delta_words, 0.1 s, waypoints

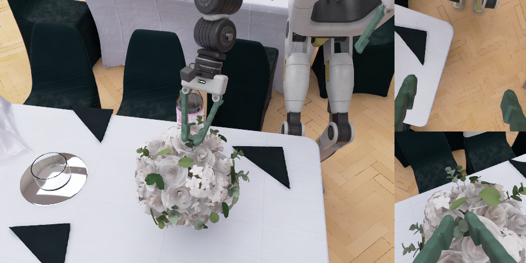R -9 680 632, -21 83 -52, -93 0 37, 15. L 498 571 856, 0 100 0, 100 0 -1, 124. Camera 1049, 0 72 69, 100 0 0

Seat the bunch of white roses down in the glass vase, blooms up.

R left 29 up 6 away 8 ccw 3 close 4 L right 1 away 1
